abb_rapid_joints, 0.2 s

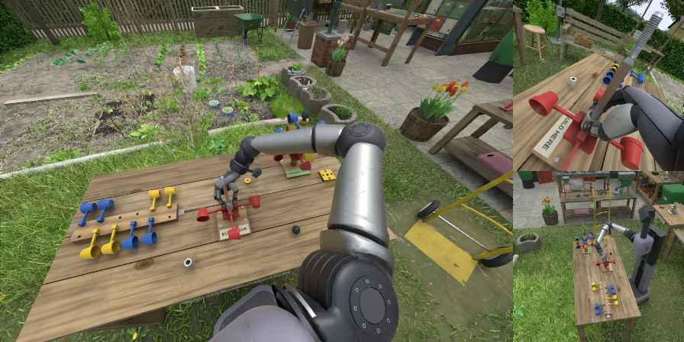R joints 114 58 47 102 -30 -55 -52, 412 -123 134, -41 16 -90, 33 94 2, 16, tips 14 24 104, 20 53 105, 6 53 105, -9 37 46. Torso joints 757. Base. Head -33 50. Camera 116 -44 646, 54 -35 -77, -54 -84 0
MoveAbsJ [114.4,57.8,46.6,101.5,-30.2,-54.6,-51.5], vmax, fine, tool0;
g_MoveTo 15.9;
Set_thumb [13.7,24.5,104.1];
Set_index [20.2,52.6,105.4];
Set_middle [5.7,53.3,104.6];
Set_ring [-9.1,36.5,46.4];
Set_torso [757.2];
Set_base [0.0,0.0,0.0];
Set_head [-33.0,49.9];

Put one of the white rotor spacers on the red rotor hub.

MoveAbsJ [113.0,57.4,46.4,101.1,-30.1,-53.6,-52.7], vmax, fine, tool0;
g_MoveTo 1.0;
Set_thumb [13.7,27.5,103.1];
Set_index [20.2,50.6,104.4];
Set_middle [5.7,51.3,103.6];
Set_ring [-9.1,36.6,46.3];
Set_head [-32.9,49.9];
